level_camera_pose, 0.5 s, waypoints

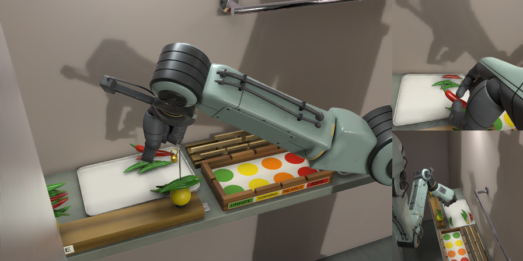R -82 475 601, -28 96 -4, 17 9 98, 1, tips 23 42 129, 24 69 131, 8 54 76, -14 51 68. Camera 1296, 1 57 82, 100 -1 0
R479619400472596496517509598001t500500500i500500500m500500500r500500500

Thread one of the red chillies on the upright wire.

R484612398474596487480508598000t501506497i501494497m500499501
